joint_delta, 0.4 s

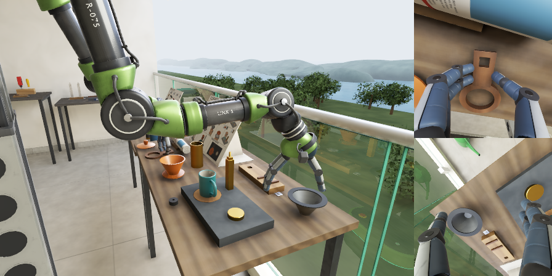R joints 20 4 91 -16 -59 -154, 518 -410 139, 0 1 -100, -74 68 1, 126, tips 0 -75 146, 12 74 146, -12 74 146. L joints 24 19 51 34 -91 55, 500 337 17, 0 0 -100, -9 -100 0, 30, tips 0 24 145, 12 -24 146, -12 -24 146. Torso joints 817. Base. Camera -18 -744 471, 56 77 -31, 80 -59 -1

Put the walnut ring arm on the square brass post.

R500500501500500500500t500501500i500500500m500499500 L496477574503461532485t500480492i500517494m500517495 B500500500
